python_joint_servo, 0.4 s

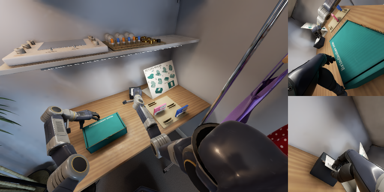R joints 7 37 -1 53 -56 -22 59, 751 -341 84, 60 -27 -75, 68 -32 66, 7, tips 15 33 125, 21 54 126, 4 56 126, -12 51 122, -27 57 110. L joints -16 57 35 45 9 -87 -96, 645 74 68, 21 1 -98, -9 100 -1, 96, tips 15 12 123, 21 -106 124, 4 -106 126, -13 -107 122, -28 -103 103. Torso joints 580. Base. Camera 107 -45 651, 66 -40 -64, -52 -86 0
right.servo_j([0.120, 0.641, -0.013, 0.927, -0.983, -0.376, 1.028])
right.gripper.move(0.007)
right.move_thumb(0.015, 0.033, 0.125)
right.move_index(0.021, 0.054, 0.126)
right.move_middle(0.004, 0.056, 0.126)
right.move_ring(-0.012, 0.051, 0.122)
right.move_little(-0.027, 0.057, 0.110)
left.servo_j([-0.271, 0.999, 0.604, 0.787, 0.165, -1.523, -1.675])
left.gripper.move(0.096)
left.move_thumb(0.015, 0.012, 0.123)
left.move_index(0.021, -0.106, 0.124)
left.move_middle(0.004, -0.106, 0.126)
left.move_ring(-0.013, -0.107, 0.122)
left.move_little(-0.028, -0.103, 0.103)
torso.move(0.580)
base.move(0.000, 0.000, 0.000)

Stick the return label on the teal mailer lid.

right.servo_j([0.125, 0.653, -0.023, 0.944, -0.919, -0.396, 0.966])
right.gripper.move(0.000)
right.move_thumb(0.016, 0.043, 0.122)
right.move_index(0.020, 0.048, 0.124)
right.move_middle(0.004, 0.051, 0.125)
right.move_ring(-0.013, 0.048, 0.121)
right.move_little(-0.028, 0.049, 0.109)
left.servo_j([-0.270, 1.001, 0.603, 0.783, 0.165, -1.522, -1.675])
left.move_thumb(0.015, 0.013, 0.123)
left.move_middle(0.004, -0.106, 0.125)
left.move_little(-0.028, -0.105, 0.102)
